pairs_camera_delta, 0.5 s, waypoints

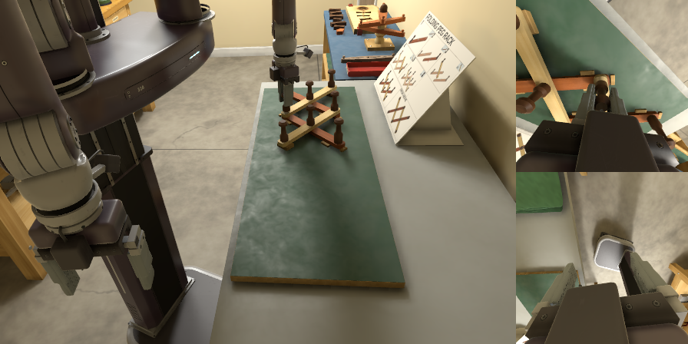R -203 145 496, 7 79 61, -100 8 1, 94. L 90 -232 1175, 7 79 61, -38 -55 75, 26. Base. Camera 633, -7 -79 -61

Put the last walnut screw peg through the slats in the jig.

R: position x=+0 y=+0 z=+0 | L: position x=-1 y=-2 z=+3 rotation rx=+0.2 ry=-0.1 rz=+0.0 grip=-25 | base forward=+0 left=+0 turn_left=+0.0
